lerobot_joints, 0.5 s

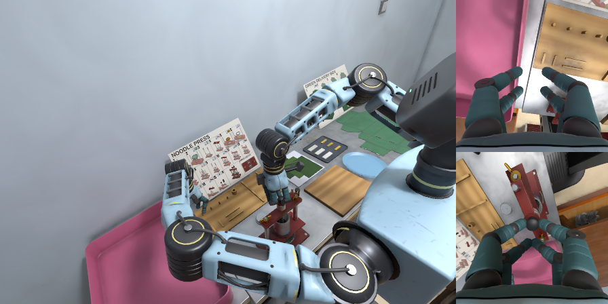R joints 125 -6 -105 88 -53 75 107, 347 119 268, -1 0 -100, -93 38 1, 15, tips 19 -15 131, 19 17 130, -19 5 131, -19 -6 130. L joints 105 47 -114 73 -77 80 -57, 564 330 175, 0 0 -100, 18 -98 0, 28, tips 18 22 131, 19 -22 131, -19 -23 131, -19 23 131. Torso joints 692. Base. Camera 11 429 832, 70 -37 -61, -57 -80 -17
{"right_j1.pos": 125.3, "right_j2.pos": -6.3, "right_j3.pos": -105.0, "right_j4.pos": 88.0, "right_j5.pos": -52.6, "right_j6.pos": 75.1, "right_j7.pos": 106.5, "right_grip.pos": 14, "right_thumb_x.pos": 18.7, "right_thumb_y.pos": -14.7, "right_thumb_z.pos": 130.9, "right_index_x.pos": 18.6, "right_index_y.pos": 16.6, "right_index_z.pos": 130.4, "right_middle_x.pos": -18.6, "right_middle_y.pos": 5.4, "right_middle_z.pos": 130.5, "right_ring_x.pos": -18.6, "right_ring_y.pos": -6.5, "right_ring_z.pos": 130.3, "left_j1.pos": 104.5, "left_j2.pos": 47.0, "left_j3.pos": -113.8, "left_j4.pos": 72.8, "left_j5.pos": -76.7, "left_j6.pos": 80.3, "left_j7.pos": -57.2, "left_grip.pos": 25, "left_thumb_x.pos": 18.3, "left_thumb_y.pos": 22.4, "left_thumb_z.pos": 130.8, "left_index_x.pos": 18.6, "left_index_y.pos": -22.1, "left_index_z.pos": 131.0, "left_middle_x.pos": -18.6, "left_middle_y.pos": -22.6, "left_middle_z.pos": 130.8, "left_ring_x.pos": -18.6, "left_ring_y.pos": 22.5, "left_ring_z.pos": 130.9, "t1.pos": 691.6, "forward.pos": 0.0, "left.pos": 0.0, "turn_left.pos": 0.0}

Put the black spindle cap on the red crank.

{"right_j1.pos": 125.2, "right_j2.pos": -6.3, "right_j3.pos": -105.1, "right_j4.pos": 88.1, "right_j5.pos": -52.6, "right_j6.pos": 75.0, "right_j7.pos": 106.6, "right_grip.pos": 18, "right_thumb_x.pos": 18.7, "right_thumb_y.pos": -17.8, "right_thumb_z.pos": 130.8, "right_index_x.pos": 18.6, "right_index_y.pos": 20.0, "right_index_z.pos": 130.4, "right_middle_x.pos": -18.6, "right_middle_y.pos": 8.9, "right_middle_z.pos": 130.4, "right_ring_x.pos": -18.6, "right_ring_y.pos": -9.6, "right_ring_z.pos": 130.3, "left_j1.pos": 104.5, "left_j2.pos": 47.0, "left_j3.pos": -113.8, "left_j4.pos": 72.8, "left_j5.pos": -76.7, "left_j6.pos": 80.4, "left_j7.pos": -57.2, "left_grip.pos": 26, "left_thumb_x.pos": 18.3, "left_thumb_y.pos": 21.9, "left_thumb_z.pos": 130.8, "left_index_x.pos": 18.6, "left_index_y.pos": -22.0, "left_index_z.pos": 130.9, "left_middle_x.pos": -18.6, "left_middle_y.pos": -22.4, "left_middle_z.pos": 130.8, "left_ring_x.pos": -18.6, "left_ring_y.pos": 23.0, "left_ring_z.pos": 130.9, "t1.pos": 691.5, "forward.pos": 0.0, "left.pos": 0.0, "turn_left.pos": 0.0}
